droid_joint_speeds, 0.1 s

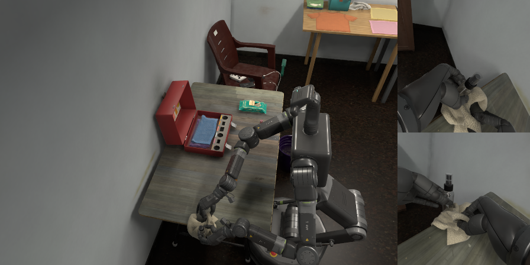R joints 71 -17 -93 62 27 -45 75, 473 316 749, 3 33 -94, 86 48 19, 0, tips 18 39 124, 23 53 127, 4 46 125, -12 47 121, -27 85 110. L joints -12 44 8 117 19 -46 127, 477 396 765, 77 -49 -41, -32 -85 41, 27, tips 8 -26 123, 20 -66 125, 4 -70 126, -13 -67 122, -27 -64 109. Torso joints 214. Base. Camera 248 1166 2257, 19 -68 -71, -97 -23 -4

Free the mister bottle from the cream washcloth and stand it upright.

[0.00, 0.05, 0.01, 0.07, -0.01, -0.03, 0.01, 1.00, 0.000, 0.000, 0.000, 0.000, 0.000, 0.000, 0.000, 0.000, 0.000, 0.000, 0.000, 0.000, 0.000, 0.000, 0.000, 0.00, 0.00, 0.00, 0.00, 0.00, 0.00, 0.00, 0.87, 0.000, 0.000, 0.000, 0.000, 0.000, 0.000, 0.000, 0.000, 0.000, 0.000, 0.000, 0.000, 0.000, 0.000, 0.000, 0.000, 0.000, 0.000, 0.00]
